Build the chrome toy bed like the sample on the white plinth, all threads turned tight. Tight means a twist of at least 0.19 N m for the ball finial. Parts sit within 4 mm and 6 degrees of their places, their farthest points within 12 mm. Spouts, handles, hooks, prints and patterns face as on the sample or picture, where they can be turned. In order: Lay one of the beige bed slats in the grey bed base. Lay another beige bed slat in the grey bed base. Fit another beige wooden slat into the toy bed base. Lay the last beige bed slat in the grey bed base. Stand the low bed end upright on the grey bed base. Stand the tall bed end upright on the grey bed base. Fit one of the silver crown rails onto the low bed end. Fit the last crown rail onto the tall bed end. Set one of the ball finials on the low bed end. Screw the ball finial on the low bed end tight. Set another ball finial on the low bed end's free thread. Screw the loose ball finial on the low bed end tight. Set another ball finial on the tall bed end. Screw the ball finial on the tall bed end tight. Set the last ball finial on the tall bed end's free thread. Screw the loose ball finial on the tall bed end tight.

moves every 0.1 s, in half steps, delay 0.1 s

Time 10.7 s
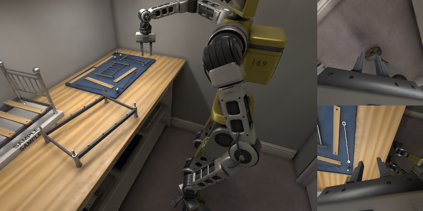C538 R478609512501600498600499504039e545542537 L533734346500600500463500593030e568616341

R502500502 B516500499
L498500502 B531500499
B544500500
R496502501 B553500500
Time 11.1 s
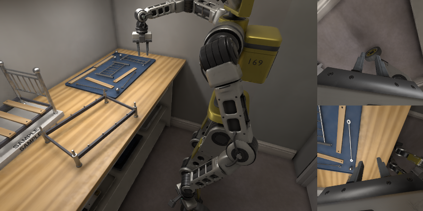C538 R470609516501600498600499504039e534542542 L524733349500600500463500593030e557616346

B557500500
B557500500
B551500500
B542500500
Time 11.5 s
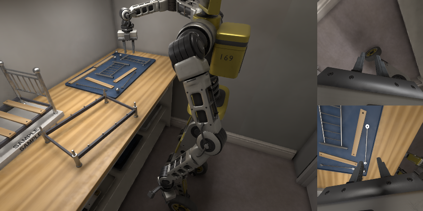C538 R447609526501600498600499504039e512542551 L501734359500600500463500593030e535616355

B529500500
B514500500
hold
hold
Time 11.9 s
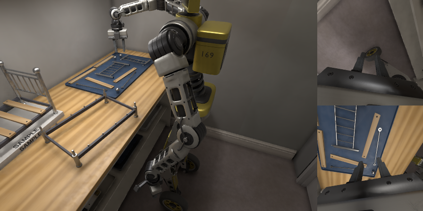C538 R437609530502600498600498504039e504543554 L491734363500600500463500593030e527616358

hold
hold
hold
hold
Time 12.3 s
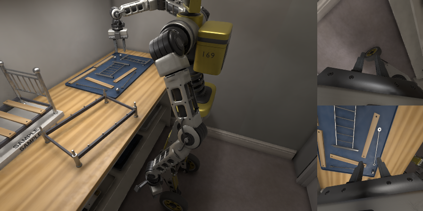C538 R438609530501600498600499504039e504542554 L492733363500600500463500593030e527616358

R497522504500510500500
R495550507502520500500
R495574509502536498500
R492588511502550500500
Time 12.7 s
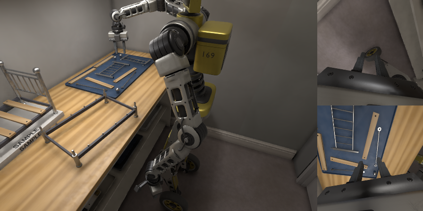C538 R437616531501600498600499494039e503547554 L492733363500600500463500593030e527616358

R492594511504556503500
R492590511504554503500
R495572507502538502500
R497552504500518502500
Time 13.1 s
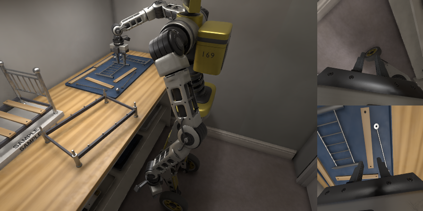C538 R435636533501600500589500455039e500556552 L492733363500600500463500593030e527616358

R498526502500506502500
R500508500500502500500
R500500500
hold
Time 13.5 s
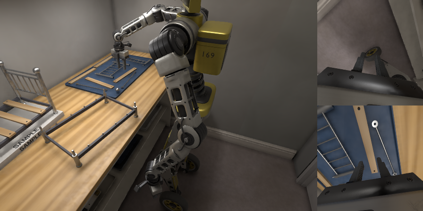C538 R435641533500600500587500451039e499558551 L492733363500600500463500593030e527616358

R500504500
R500524500
R500548498
R500562498
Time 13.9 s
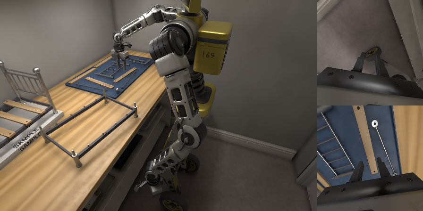C538 R435645533500600500587500451039e498561550 L492733363500600500463500593030e527616358

R500560500
R500544500
R500528500
hold
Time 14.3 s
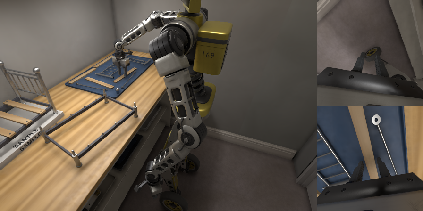C538 R435656533500600500587500451039e497567548 L492733363500600500463500593030e527616358

R500504500
R500500500500500500461
hold
hold
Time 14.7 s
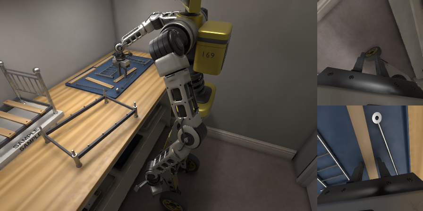C538 R435657533500600500587500451028e497568547 L492733363500600500463500593030e527616358

hold
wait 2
R504474501500502500500e503476508
R510446501502508500500
R520434505502530500500
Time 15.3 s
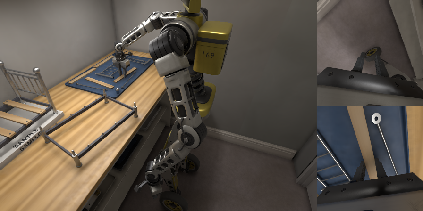C538 R436653533500600500586500449028e498563550 L492733363500600500463500593030e527616358

R529436506502554500500
R531442506504568503500
R530450504504572503500
R528454504502574502500
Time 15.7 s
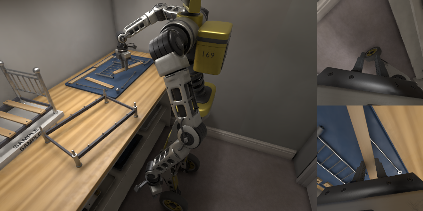C538 R442640534499600503559503419028e505554556 L492733363500600500463500593030e527616358

R528454504502576502500
R528454504502576502500e522468513
R528456504502574502500e526468514
R527458506501574504500e528474514
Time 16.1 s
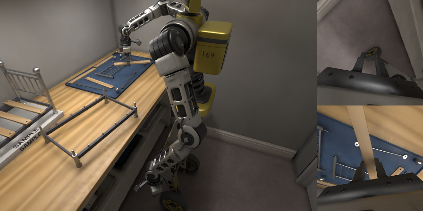C538 R448630535499600505506505400028e511547559 L492734363500600500463500593030e527616358

R527462508499572504500e530478514
R523472511500558502500
R515484512500542502500
R507492507500522500500
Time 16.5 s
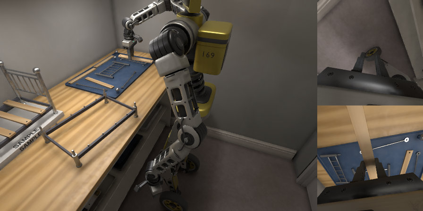C538 R453623537499600506459505409028e517544562 L492733363500600500463500593030e527616358

hold
R498500500500500500500
hold
hold
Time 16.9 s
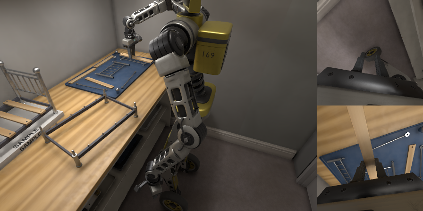C538 R454622538499600506454505412028e517544562 L492733363500600500463500593030e527616358

B499500504
B499500511
B500500519
B500500527
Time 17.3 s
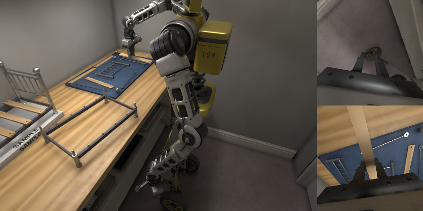C538 R452622536499600506456505410028e513544561 L494733362500600500461500592030e530616358

B500500535
R500500498 B500500542
L502500500 B500500548
B500500554
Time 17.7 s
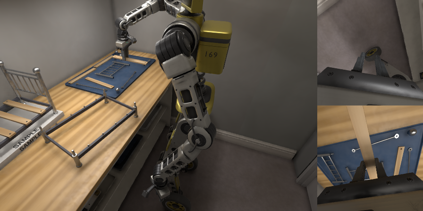C538 R441622525498600506466505406028e498544557 L503733358500600500450500587030e540616358

B500500560
B500500566
B500500571
R498500498 B500500574
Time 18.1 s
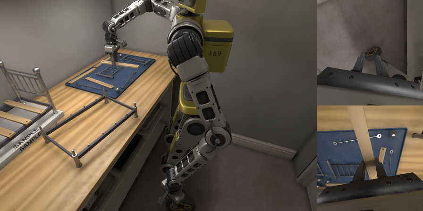C538 R427622505497600505485505401028e475544547 L519733352500600500435500576030e556616360

L502500498 B500500577
B500500579
B500500581
B500500582
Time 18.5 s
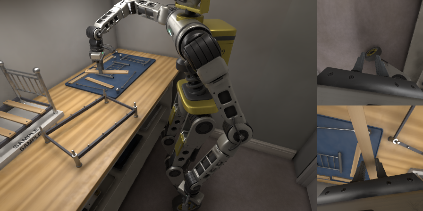C538 R414622477496600505509505400028e451544528 L540733350500600500419500558030e575615366

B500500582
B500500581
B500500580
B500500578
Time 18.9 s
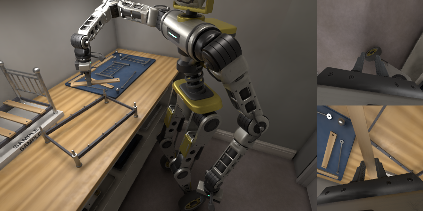C538 R408622445495600503533505406028e431544504 L562733354500600500407500536030e592615378

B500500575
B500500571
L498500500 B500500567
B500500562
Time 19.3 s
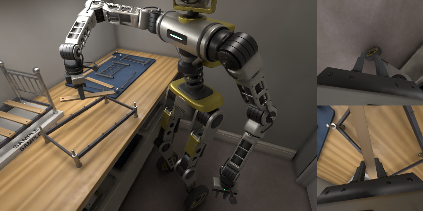C538 R410622415494600502553505416028e420544479 L581733361500600500401500514030e604615391

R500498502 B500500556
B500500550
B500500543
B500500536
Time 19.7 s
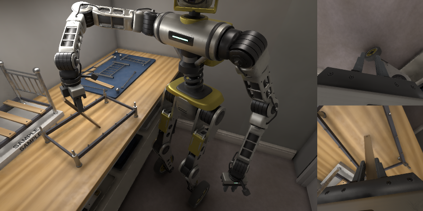C538 R416622395494600501567505426027e415544460 L593733370500600500400500498030e610616402

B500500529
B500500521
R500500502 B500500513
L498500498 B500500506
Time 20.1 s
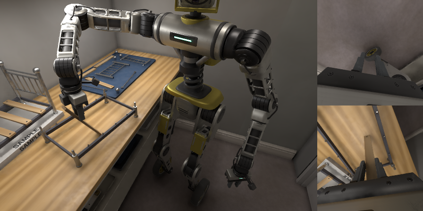C538 R420622385494600501573505431027e414544452 L598733374500600500401500490030e612616407

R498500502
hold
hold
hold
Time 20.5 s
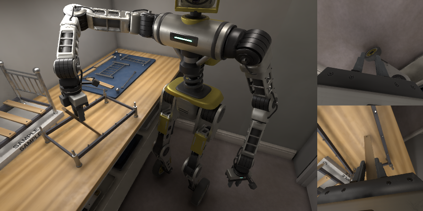C538 R420622385494600501573505432027e414544452 L598733374500600500401500489030e612616407

R486508502498514498500
R473514503498530498500
R466522501496546497500
R465524503496558497500
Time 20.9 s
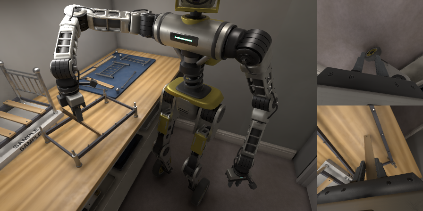C538 R416623385496600501562503422028e413545453 L598733374500600500401500489030e612616407

R467526504496566497500
R467526502496568497500
R467526504496568499500
R467524504498568500500e500506502
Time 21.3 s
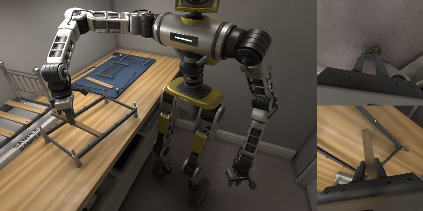C538 R410628386500600501519501402028e413549453 L598733374500600500401500489030e612616407

R469526504498568500500
R469528504498568502500
R469530506499566504500
R471530504501560504500
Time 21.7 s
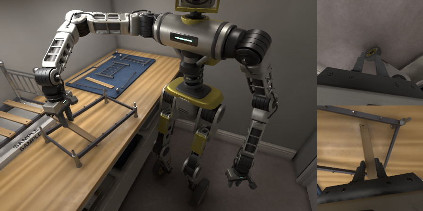C538 R403633387502600500469500405028e413551453 L598733374500600500401500489030e612616407

R477534503501542504500
R484538502501524504500
R492528503499512504500
hold
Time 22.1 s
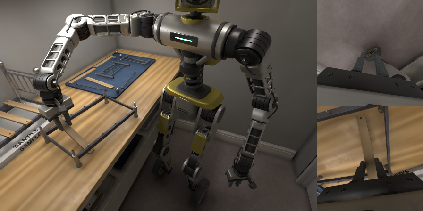C538 R399639388501600500446501416028e413554452 L598733374500600500401500489030e612616407

hold
hold
R494498503
R489492507
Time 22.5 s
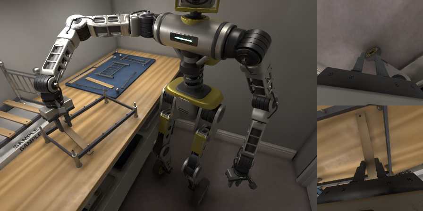C538 R399639388501600500445500417028e413554452 L598733374500600500401500489030e612616407

R483486510
R480480511499500496500
R482474512495500491500
R485472508493500489500
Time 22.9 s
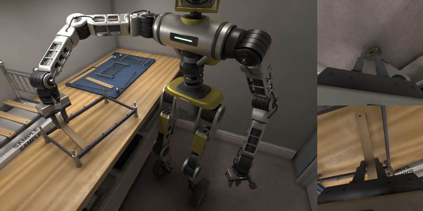C538 R395635391503600498445500417028e412553455 L598733374500600500401500489030e612616407

R489472507493500489500
R496474503491500489500
R500480502491500489500
R500488500495500491500
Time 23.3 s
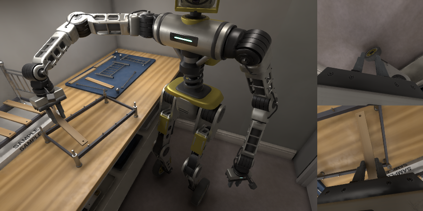C538 R394630391511599492445500417028e412552460 L598733374500600500401500489030e612616407

hold
R500500498500500498500
hold
R500500500
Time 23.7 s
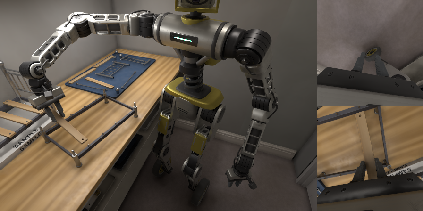C538 R393629391514599492445500417028e412552459 L598733374500600500401500489030e612616407

R500500500498500500500
R502500498495500493500
R506502497492500487500
R509508495488500482500
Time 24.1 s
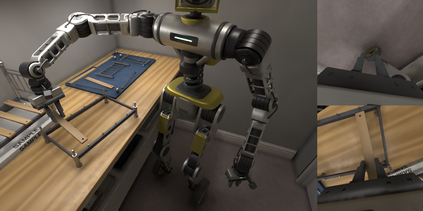C538 R394629391518598488445500417028e412553460 L598733374500600500401500489030e612616407

R513516492487500480500
R515524490487500480500
R515528490487500480500
R513528492488500484500
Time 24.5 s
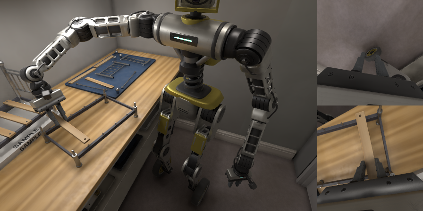C538 R397634389533592478445500417028e412559460 L598733374500600500401500489030e612616407

R509524493491500489500
R507516495495500493500
R504510499499500496500
hold
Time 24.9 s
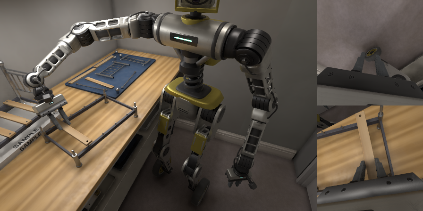C538 R399638388538589474445500417028e413562459 L598733374500600500401500489030e612616407

R500502500
hold
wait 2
R498504500
R498508500500502500500
